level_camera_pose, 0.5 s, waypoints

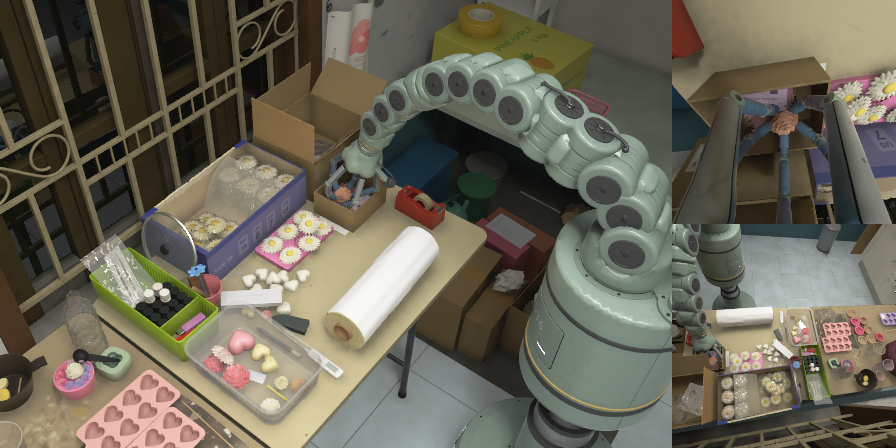R 39 1178 1303, -27 94 21, -95 -30 13, 34, tips 0 -22 190, 22 -7 190, 14 19 190, -14 20 191, -22 -7 190. Camera 1977, 1 70 71, 100 -2 0
R510795576473594521405470513034t500500500i500500500m500500500r500500500l500500500

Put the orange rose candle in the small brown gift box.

R510795575473594521406470513039t500498500i502499500m501501500r498502500l498499500
